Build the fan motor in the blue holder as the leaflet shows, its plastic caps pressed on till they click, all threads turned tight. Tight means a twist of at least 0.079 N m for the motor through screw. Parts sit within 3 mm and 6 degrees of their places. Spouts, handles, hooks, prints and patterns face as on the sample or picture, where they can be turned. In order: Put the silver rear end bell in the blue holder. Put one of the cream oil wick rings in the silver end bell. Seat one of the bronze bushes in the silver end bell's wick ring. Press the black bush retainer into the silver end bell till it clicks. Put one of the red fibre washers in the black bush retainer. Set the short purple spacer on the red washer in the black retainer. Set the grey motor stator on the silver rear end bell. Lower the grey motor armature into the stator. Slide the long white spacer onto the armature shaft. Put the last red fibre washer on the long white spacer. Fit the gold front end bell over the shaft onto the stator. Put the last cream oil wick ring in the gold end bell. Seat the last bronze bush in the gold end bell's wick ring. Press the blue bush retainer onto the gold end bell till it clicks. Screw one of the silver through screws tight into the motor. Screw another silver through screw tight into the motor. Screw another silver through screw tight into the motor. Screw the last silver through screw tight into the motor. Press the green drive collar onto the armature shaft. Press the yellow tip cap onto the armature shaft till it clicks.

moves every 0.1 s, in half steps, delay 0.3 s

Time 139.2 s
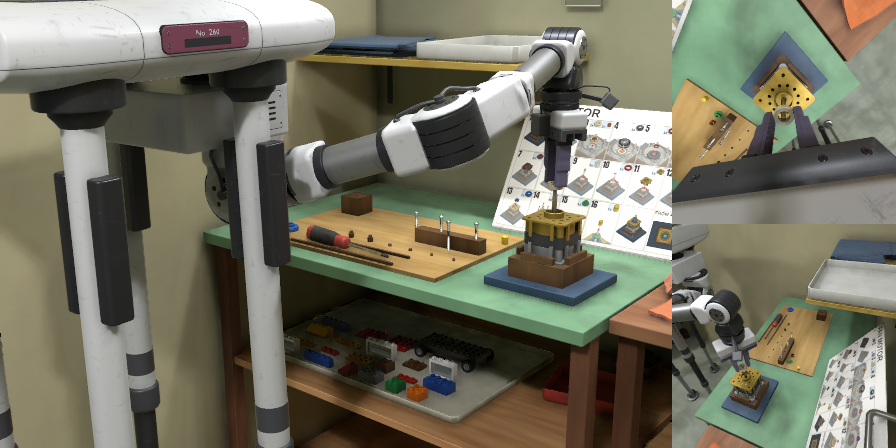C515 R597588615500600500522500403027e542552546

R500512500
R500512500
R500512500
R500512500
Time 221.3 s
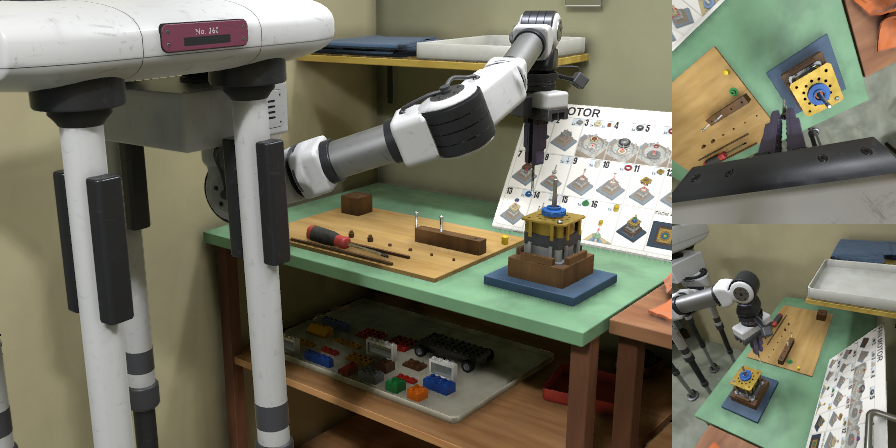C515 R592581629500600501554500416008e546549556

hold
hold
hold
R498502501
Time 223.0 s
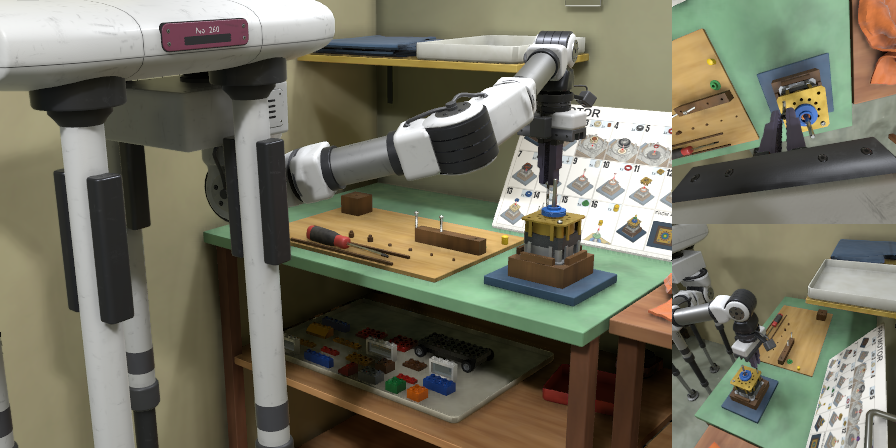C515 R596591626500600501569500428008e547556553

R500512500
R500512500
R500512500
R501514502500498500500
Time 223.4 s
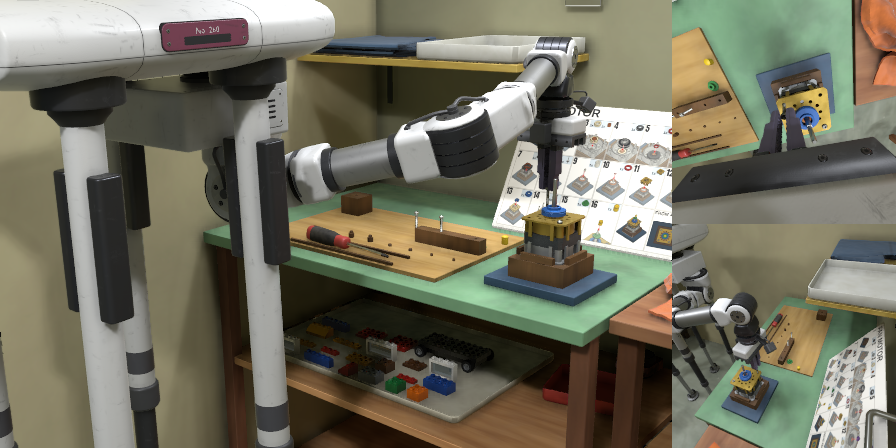C515 R596593626500600501569500428008e547556552

R501512502500494500500
R500512500500490500500
R500512500499488498500
R500514500499490498500
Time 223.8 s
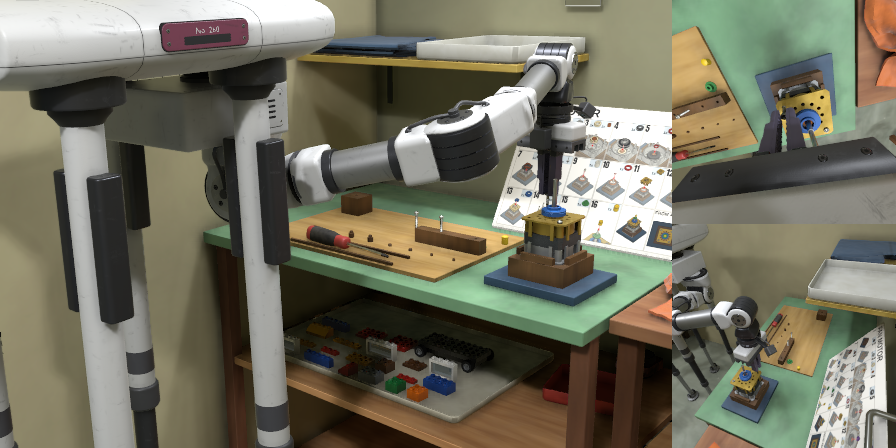C515 R597595626500600501570501429008e547558552

R500512500500490500500
R500512500500492500500
R500512500
R500512500
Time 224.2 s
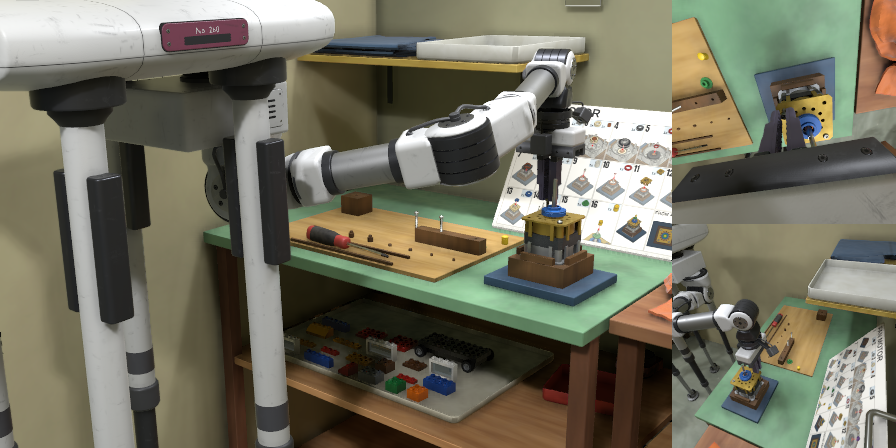C515 R597598626501600500575500434008e547559552

R502512499
R500510500
R500512500
hold
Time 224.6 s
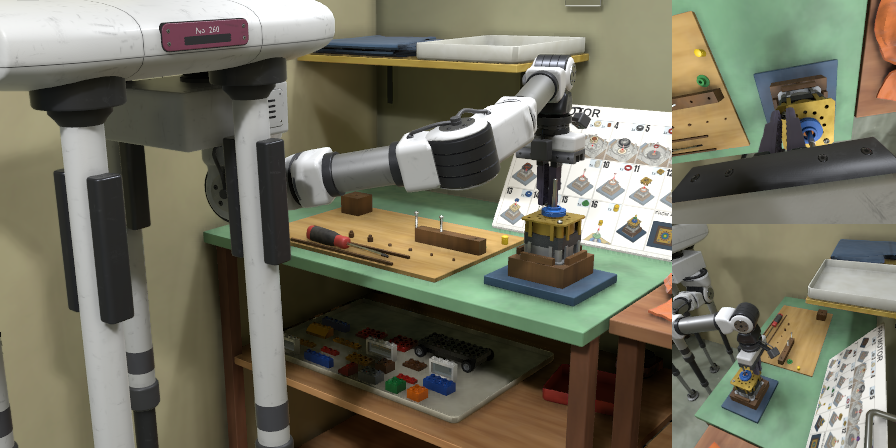C515 R597600626501600500577500436008e547561551

R500500500
hold
hold
hold
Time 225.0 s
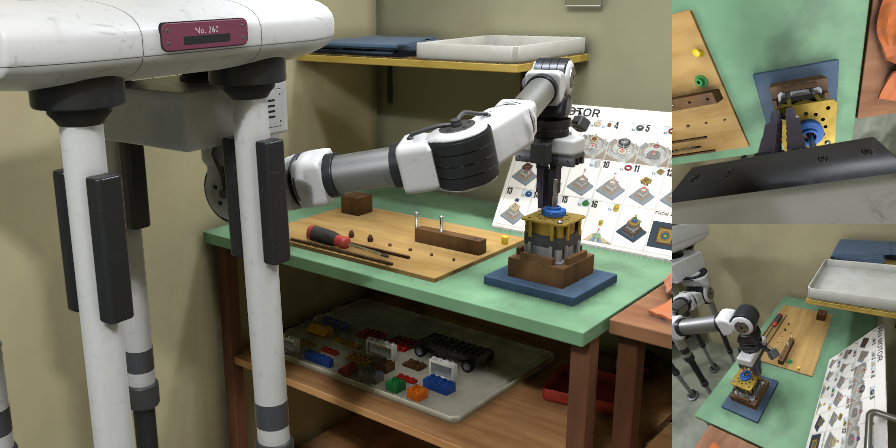C515 R596601626501600500577500436008e547561551

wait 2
R503500500501544502500
R503500500501588502500
R501500502500614500500
R501500502500616500500
R501500502500616500500
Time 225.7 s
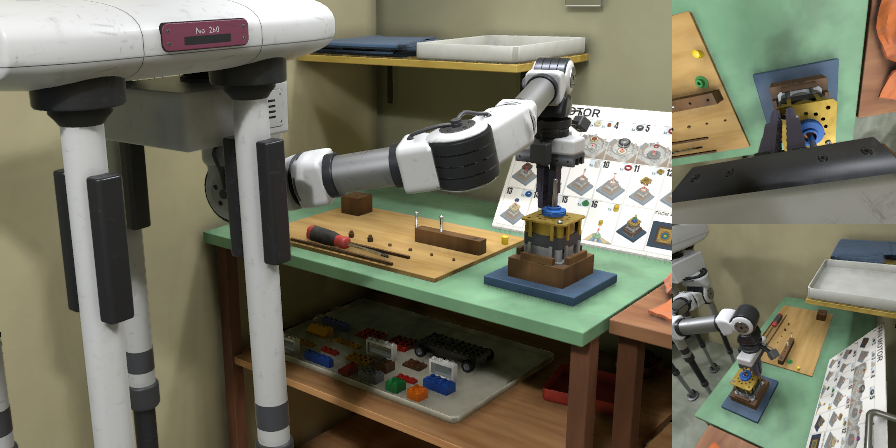C515 R596601626500600501571500430008e547561551

R501500502500616500500
R501500502500616500500
R501500502500616500500
R501500504502616499500
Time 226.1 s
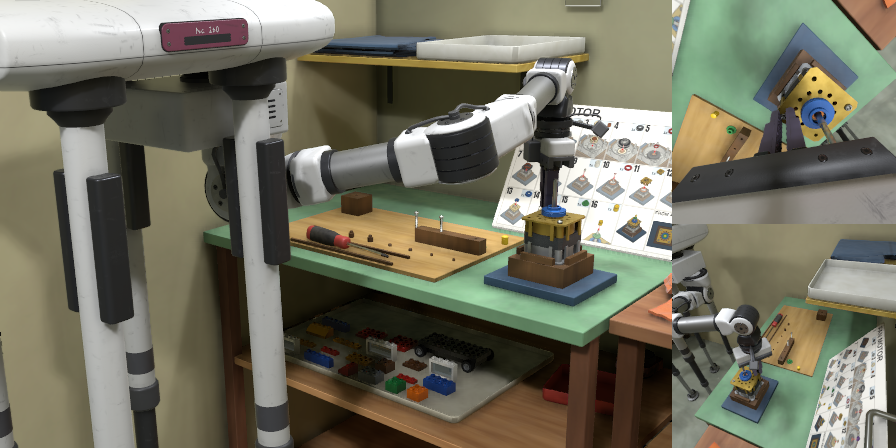C515 R597601626500600500491500400008e546557551

R501500504502616499500
R501500504502616499500
R501500504502616499500
R501500504502616499500
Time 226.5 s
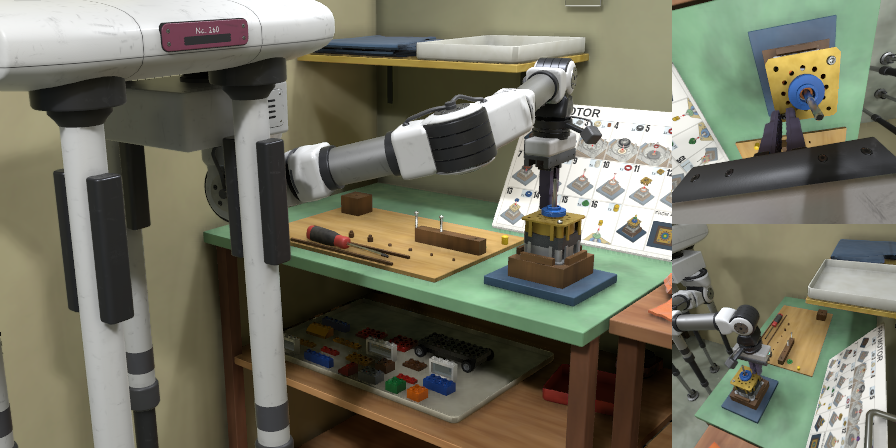C515 R596601625500600500429500429008e546555551

R504500505502614499500
R504500505500614500500
R504500505502616499500
R504500505502616499500e497490502
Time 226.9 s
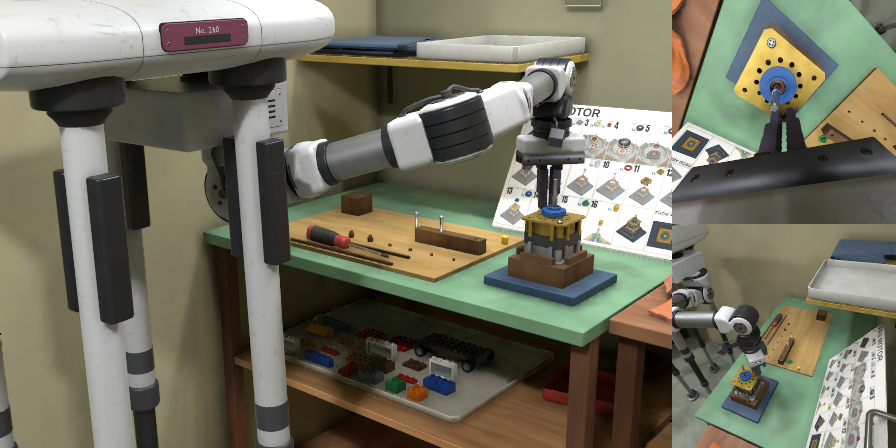C515 R596601625500600501400500501008e544551551

R504500505502616499500e500502500
R504500505502616499500
R504500505502616499500e500500500
R504500502502616499500e503508498
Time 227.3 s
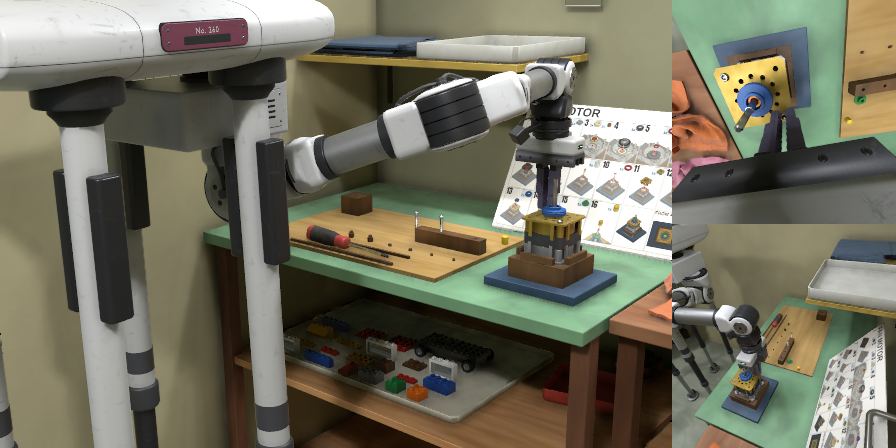C515 R596601625500600501437500578008e543547551

R505500504502616499500
R504500502500616500500e501498502
R504500502500616500500e501502502
R504500502500616500500
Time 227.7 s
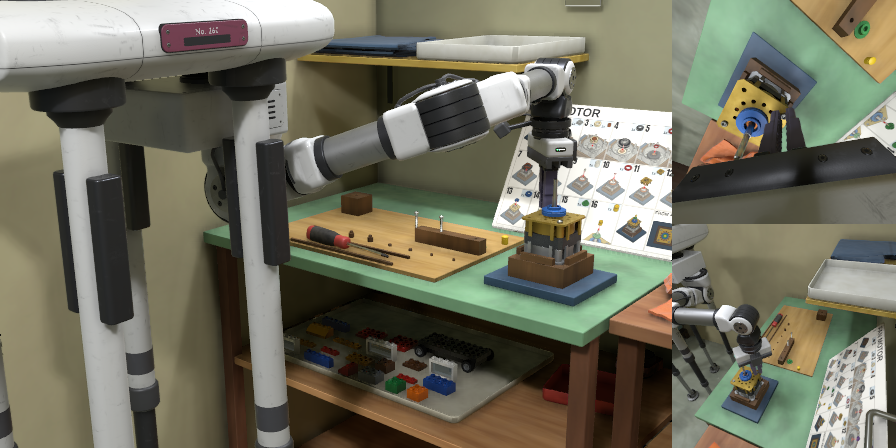C515 R596601626500600501511499599008e543547551

R504500502499616498500e501502502
R504498502499616498500e503506500
R504498502500616500500
R504498502500616500500
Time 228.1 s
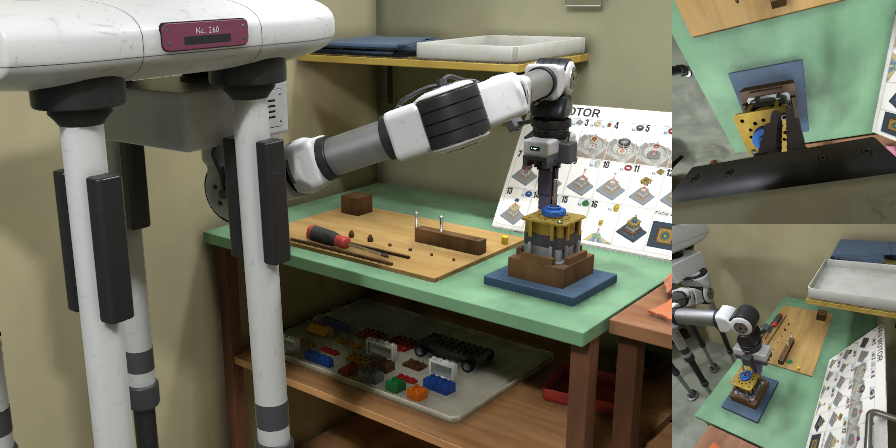C515 R596602626500600501578500562008e543547552

R503500500500608500510
R503500500499572498504
R502502499499524498500
R500504500500462500500
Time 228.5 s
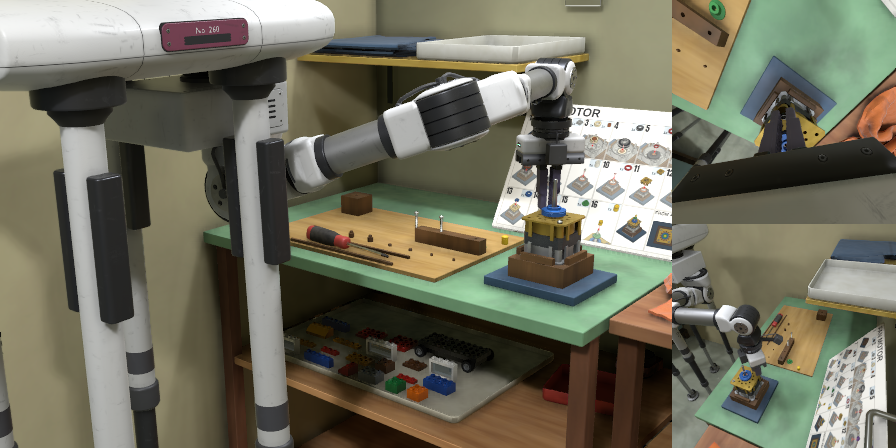C515 R596602626500600501600500498008e543546552

R499502498500416500500
R500500500502390499500
R500500500500384500500
R500500500500384500500
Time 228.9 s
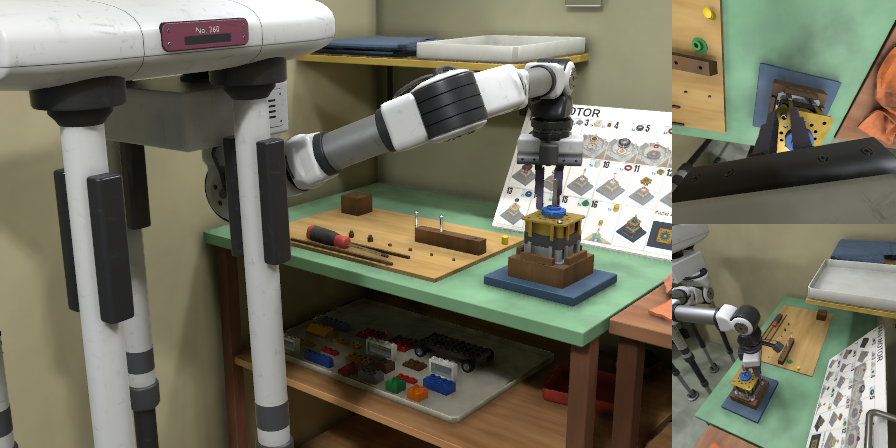C515 R596602626500600500597500476012e542544552

R500500500500384500500e509530495
R500500500500384500500
R500500500500384500500
R501500502500386497500
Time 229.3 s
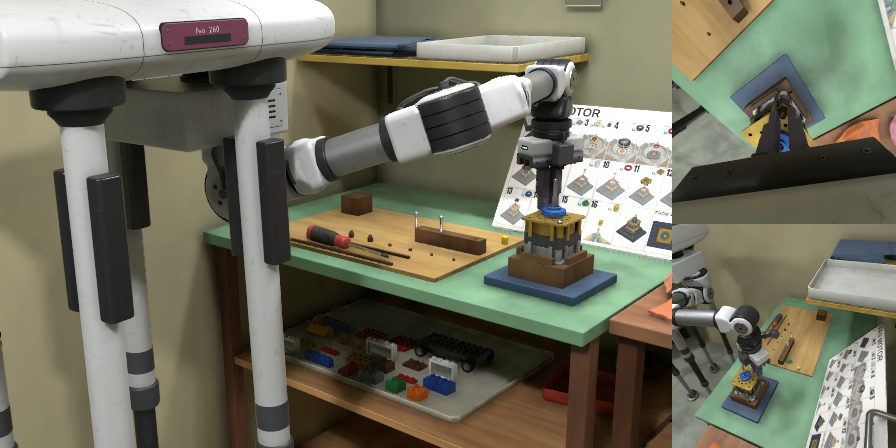C515 R596602626500600501586499551012e544549551

R500500500502386499500
R500500500500384500500
R500500500500384500500
R500502500499384498500
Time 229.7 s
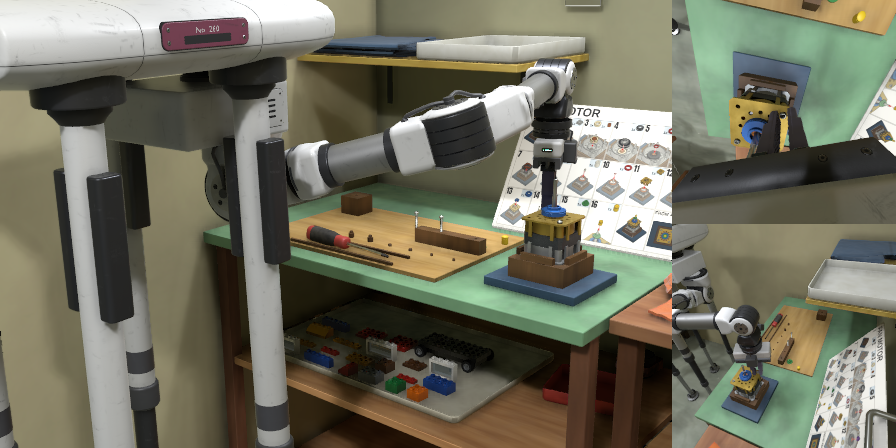C515 R597602626501600501524499597012e545554551

R499500498499384498500
R498500501500384500500
R500500500500384500500
R502500499500386500500
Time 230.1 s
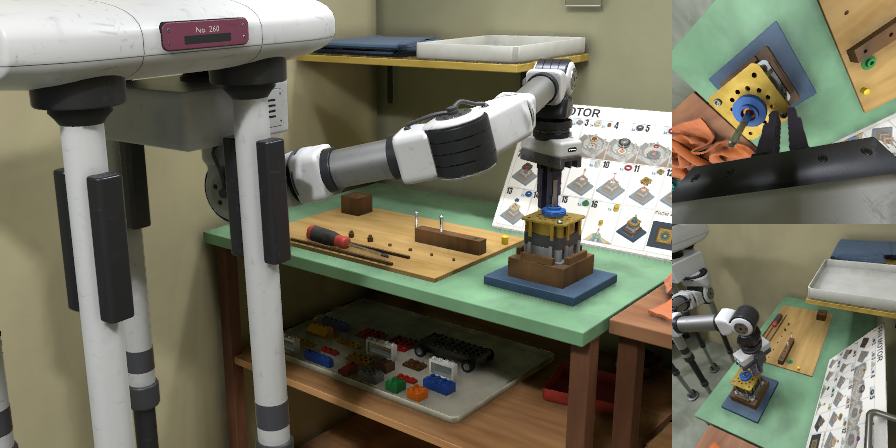C515 R597602626501600501440500580012e546558550

R500500500500384500500e498498497
R500500500500384500500e497490500
R500500500500384500500
R500500500500386500500
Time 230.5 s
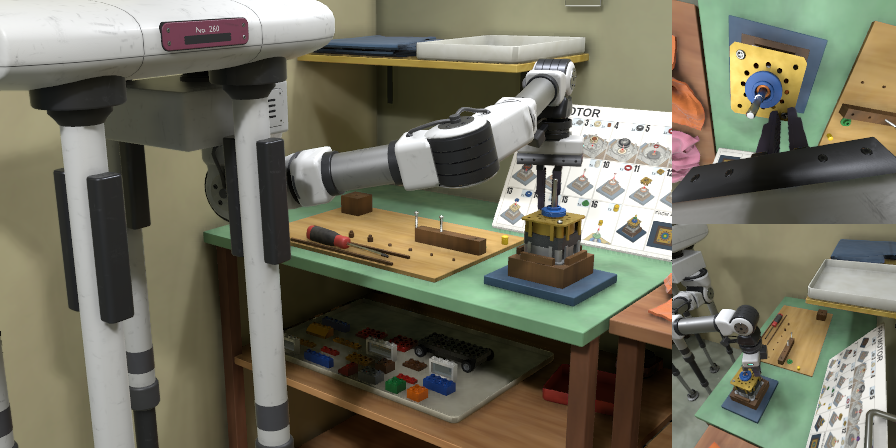C515 R596602626500600501401500513012e547560551

R500500500500384500500
R500500500500384500500e497490500
R500500500500384500500
R500500500500386500500
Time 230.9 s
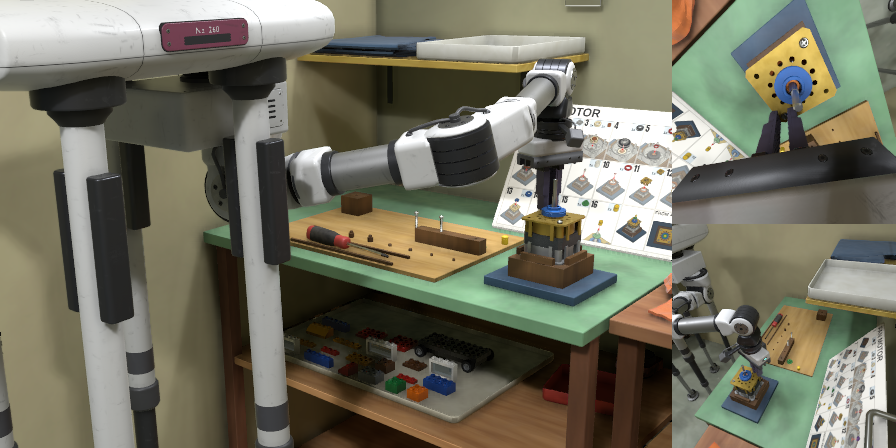C515 R596602626500600501416501446012e547560551

R500500500500384500500
R500500500500384500500
R500500500500384500500
R500500500500384500500
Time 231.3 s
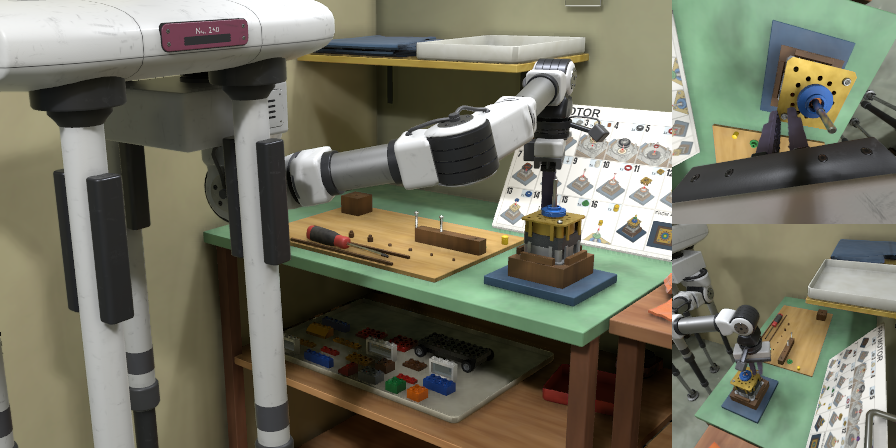C515 R596602626500600501489501401012e547561551

R500500500502392499500
R500500500500428500500
hold
hold
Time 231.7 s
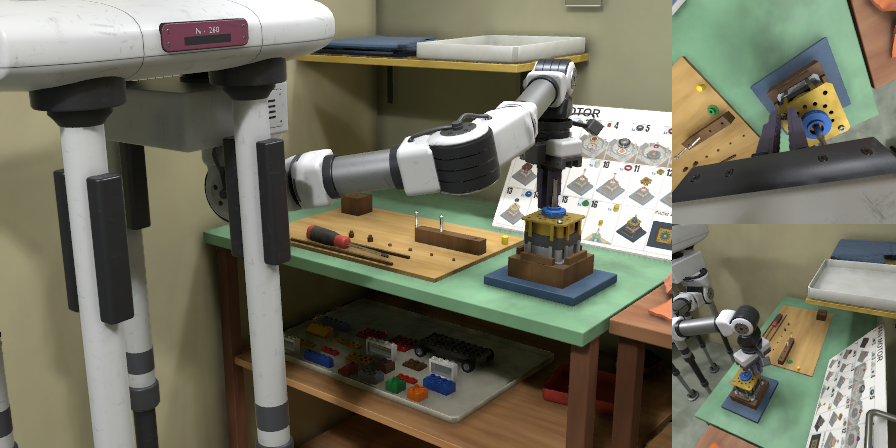C515 R596602626500600500555500417012e548563551

R500500500500500500488
hold
hold
hold
hold
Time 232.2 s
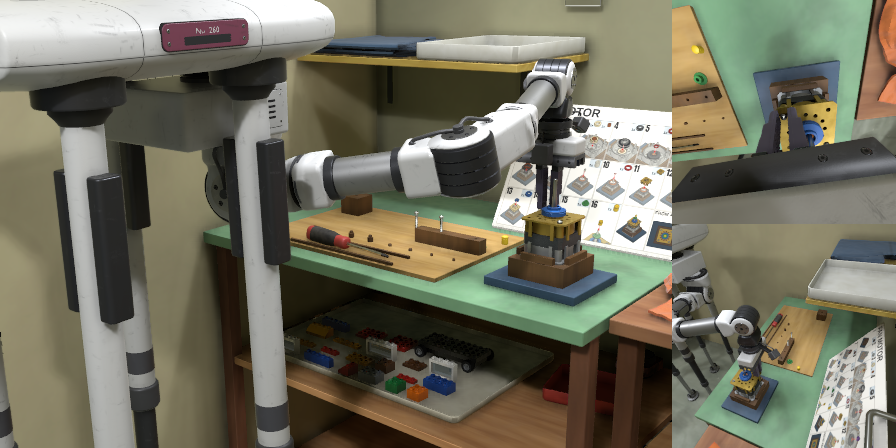C515 R596602626500600500579500438012e548563551

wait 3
R502500499500544500500
R500500500500590500500
R500500500500614500500
R500500500500616500500
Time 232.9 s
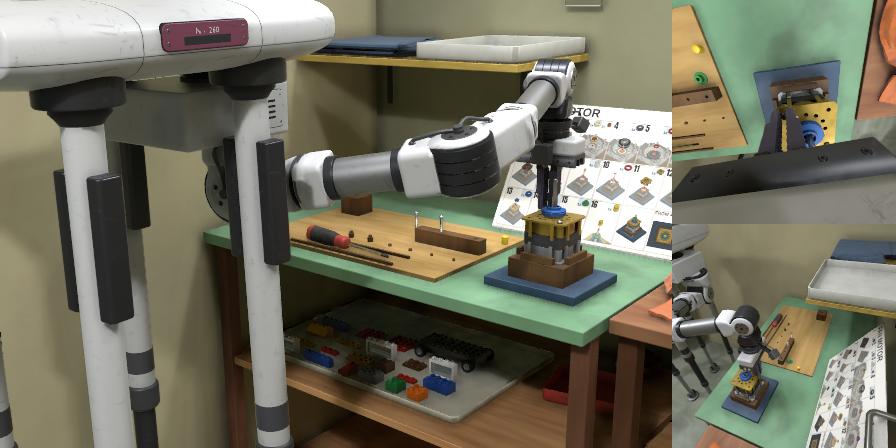C515 R596602626500600501578500438008e548563551

R500500500500616500500
R500500500500616500500
R500500500500614500500
R500500500500614500500
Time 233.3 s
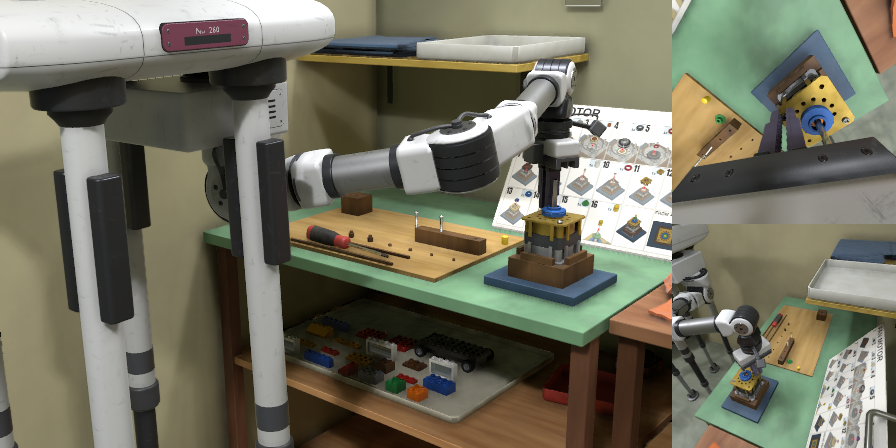C515 R596602626500600501523501403008e547561551

R501500502500616500500
R501500502500616500500
R500500503500616500500
R500500503500616500500
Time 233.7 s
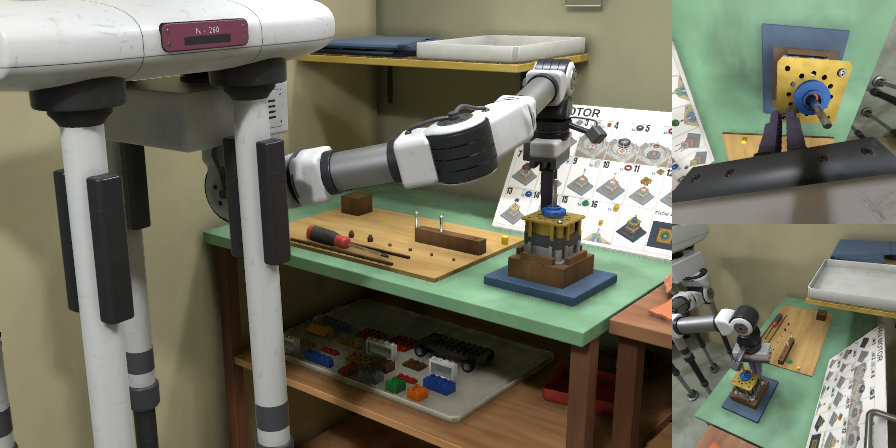C515 R596602625500600501447501415008e546558550

R501500502501616502500
R502500503501616502500
R502500503500616500500
R502500503500616500500
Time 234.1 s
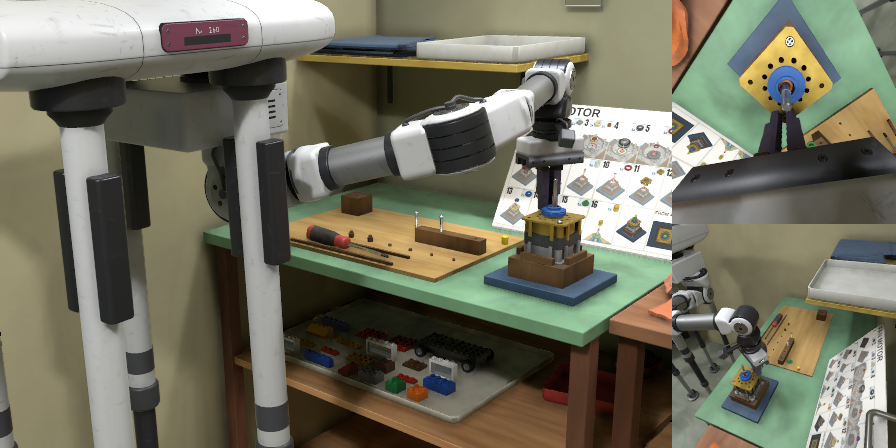C515 R596602625501600500402501479008e545555550

R502500503502614499500
R502500503502614499500e491468505
R502500503500616500500e495484504
R502500503500616500500e500496503
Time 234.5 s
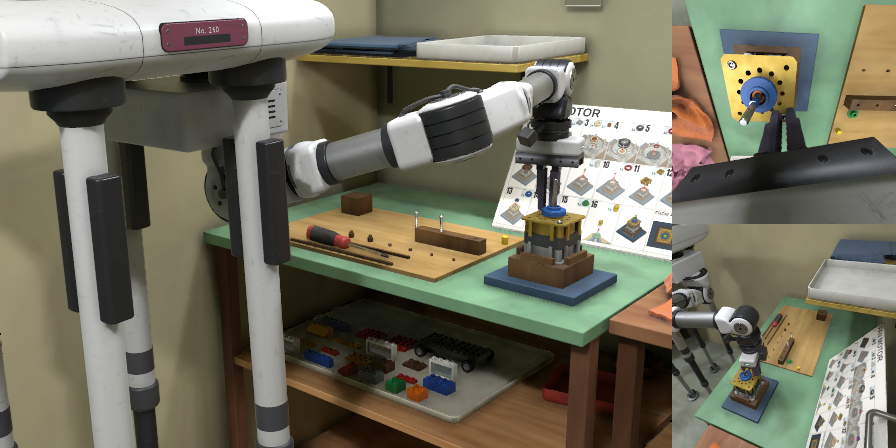C515 R596602625500600501423500563008e544549551

R504500502500616500500
R504500502500616500500e500500500
R504500502499616498500e503506500
R504500502499616498500
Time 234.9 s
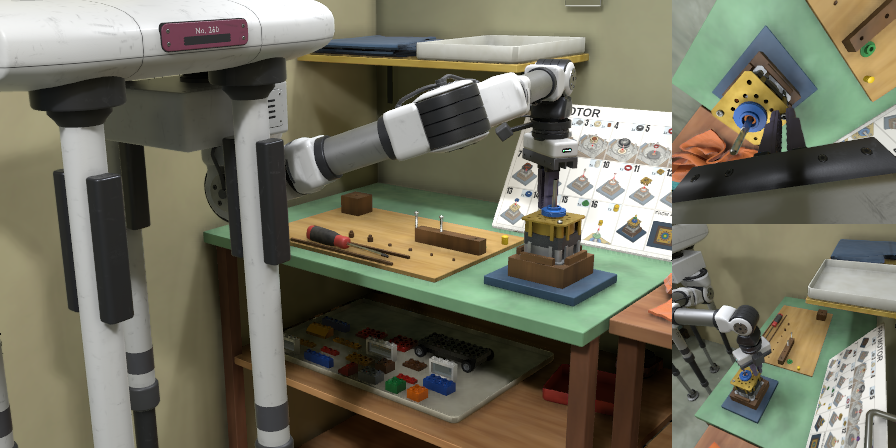C515 R596602625500600501481499598008e543547551

R503500500499616498500e500500500
R503498500500616500500e502506499
R503498500500614500500
R503498500500616500500
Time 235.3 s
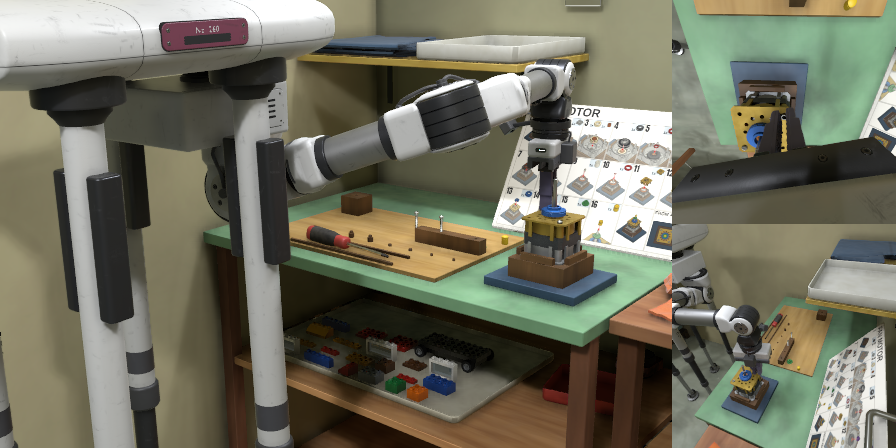C515 R596602626500600501557499582008e543547551

R503498500500616500500
R503498500500608500510
R500500500500572500504
hold
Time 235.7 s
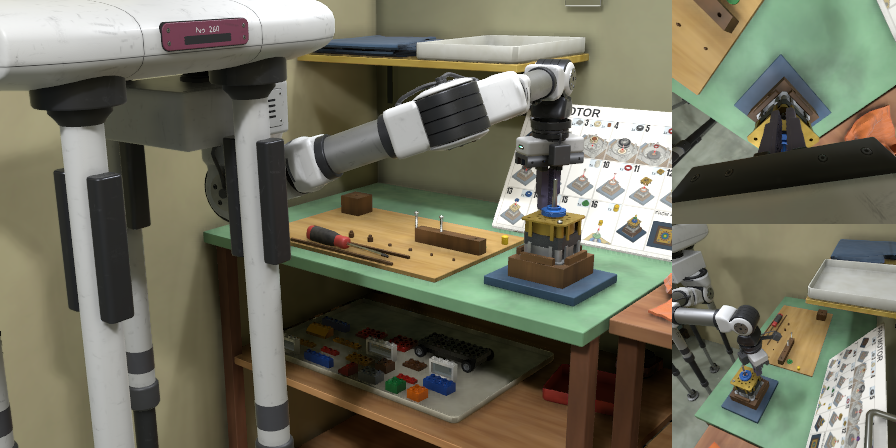C515 R596602626500600501598500518008e543546552

hold
hold
hold
R500500500500492500500
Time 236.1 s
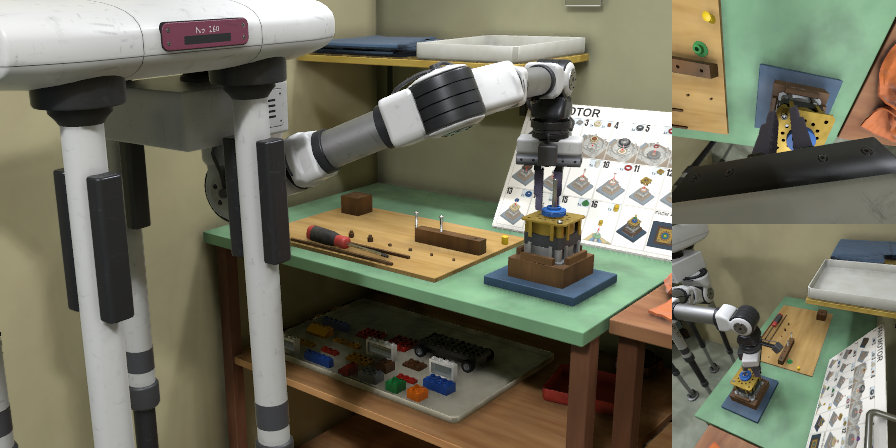C515 R596602626500600501594500466018e541542552

R500500500500456500500
R500500500500416500500
R500500500499390498500e510532493
R500500500499386498500
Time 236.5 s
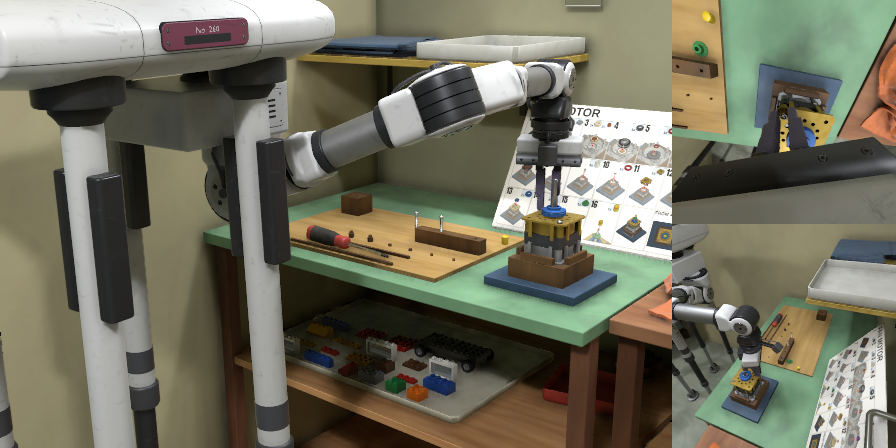C515 R596602626500600501595500470012e542543552

R500500500500384500500
R502500499500384500500
R500502500500384500500
R500500500500384500500
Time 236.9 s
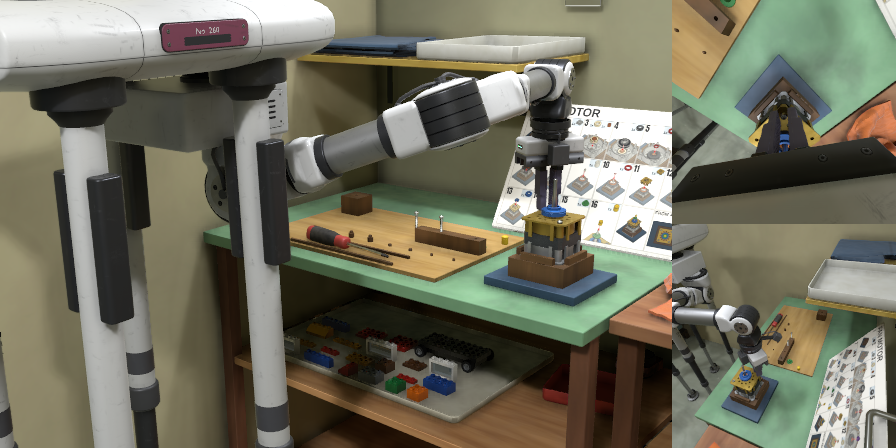C515 R596602626501600500595499533012e543547551

R500500500500384500500
R500500500502384499500
R500500500502386499500
R500500500499386498500
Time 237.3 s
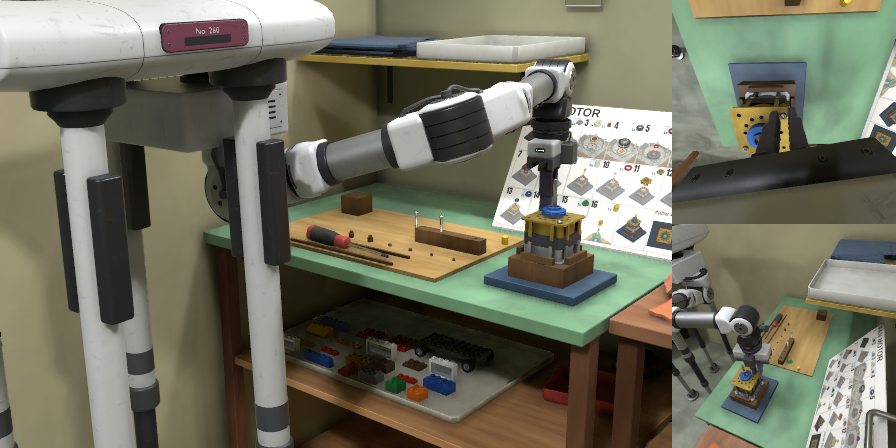C515 R596602626500600501543499590012e545552551

R500500500499384498500
R500502500500384500500
R500500500500384500500
R500500500500384500500
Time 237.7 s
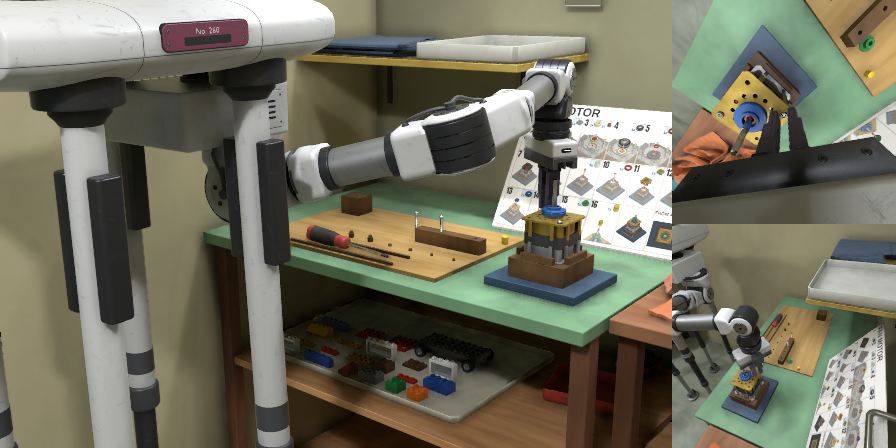C515 R596602626501600501466499594012e546556550

R500500500500384500500
R502500499500384500500
R500500500502384499500e499494498
R498500501500386500500
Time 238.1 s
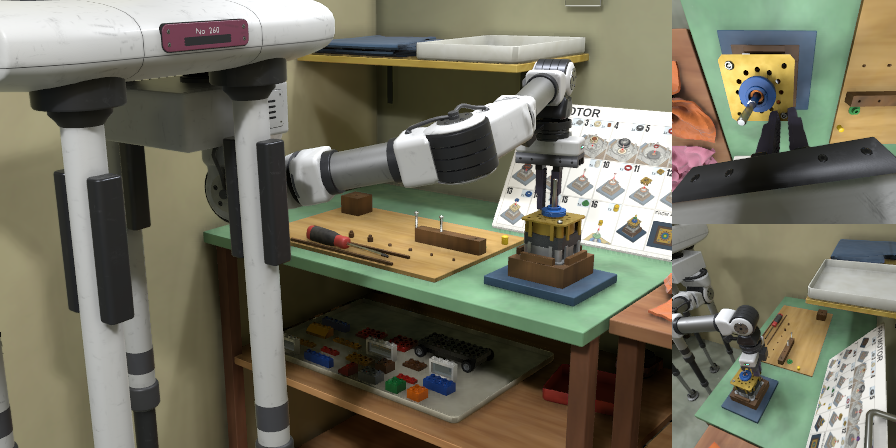C515 R596602626500600501409500541012e547559550

R499500498499386498500
R500500500500384500500
R500502500500384500500
R500500500500384500500e497492500
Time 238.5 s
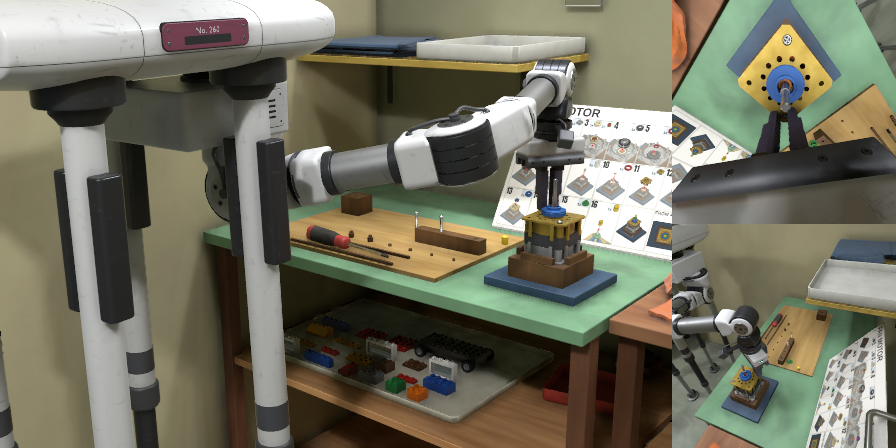C515 R596602626500600501407501464012e547559550

R500500500500384500500e494480499
R502498499500384500500
R500500500500384500500
R500500500500384500500
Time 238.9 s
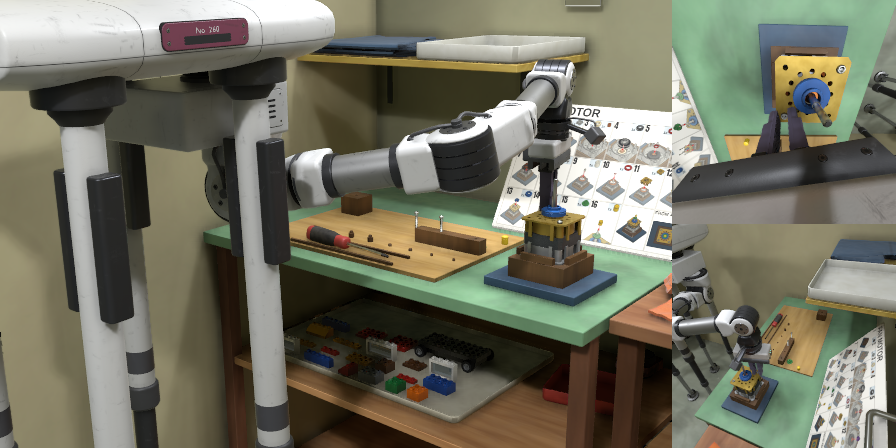C515 R596602626500600501460501408012e547561551

R500500500500386500500
R500500500500392500500
R500500500502428499500
hold
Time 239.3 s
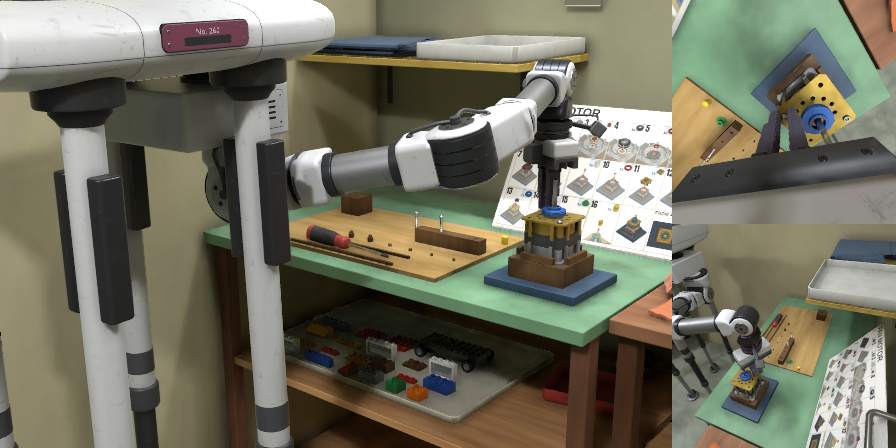C515 R596602626500600501547500412012e547561551

hold
R500502500500500500488
hold
hold
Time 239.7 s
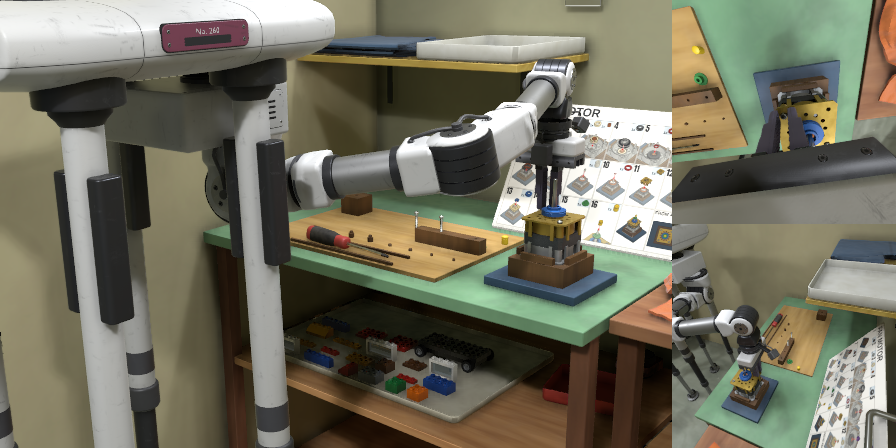C515 R596602626500600501579500438012e547563551

hold
hold
hold
hold
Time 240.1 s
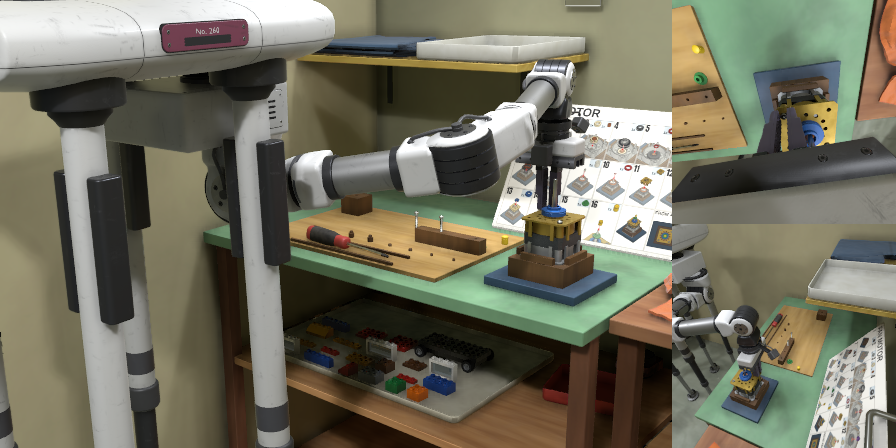C515 R596602626500600501579500438008e547563551

hold
R500500500498544501500
R500500500498588501500
R500500500500614500500
R500500500500616500500
R500500500500616500500
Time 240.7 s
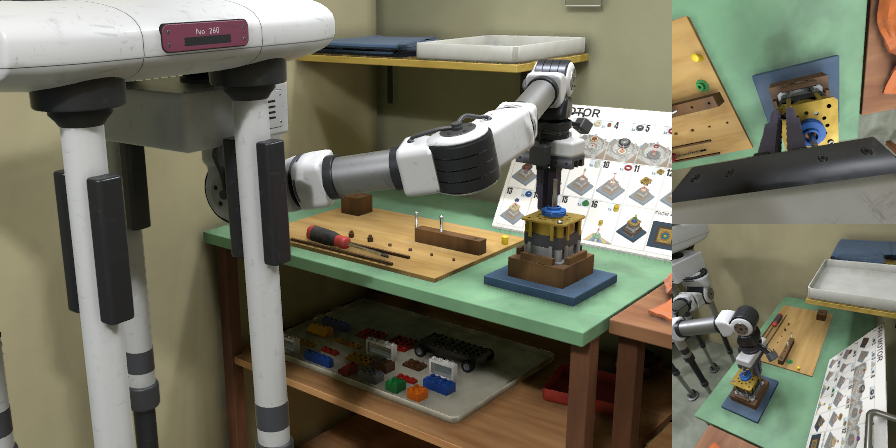C515 R596602626500600501566501425008e547562551

R500500500500616500500
R500498500500616500500
R500498500500616500500
R500498500500614500500
